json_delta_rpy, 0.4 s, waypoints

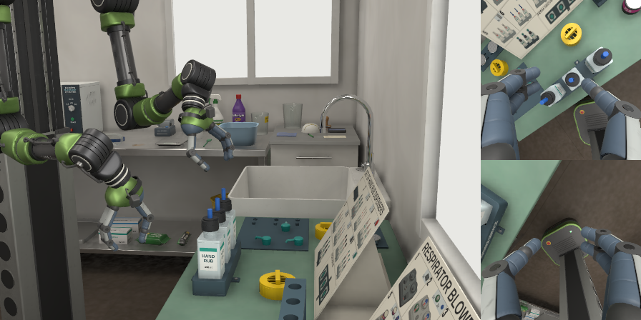R 452 -188 164, 0 -1 -100, -42 -91 1, 56, tips 0 -37 145, 12 36 146, -12 36 147. L 542 69 315, 47 7 -88, -34 -90 -26, 58, tips 0 38 145, 12 -37 146, -12 -37 146. Base. Camera 1266 -1051 592, -49 85 -20, 87 50 -2

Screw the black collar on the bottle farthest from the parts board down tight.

{"right": {"position": {"x": 0.4, "y": -0.6, "z": -0.4}, "grip": 0.45, "thumb": {"thumb_x": 0.0, "thumb_y": 0.2, "thumb_z": -0.7}, "index": {"index_x": 0.0, "index_y": 0.0, "index_z": 0.2}, "middle": {"middle_x": 0.0, "middle_y": 0.2, "middle_z": -0.1}}, "left": {"position": {"x": 28.8, "y": -71.1, "z": -42.9}, "rotation": {"roll": 9.0, "pitch": 20.5, "yaw": 38.8}, "thumb": {"thumb_x": 0.0, "thumb_y": 0.3, "thumb_z": 0.0}, "index": {"index_x": 0.0, "index_y": -0.3, "index_z": 0.0}, "middle": {"middle_x": 0.0, "middle_y": -0.3, "middle_z": 0.0}}, "base": {"forward": 0.1, "left": -0.1, "turn_left": 0.0}}
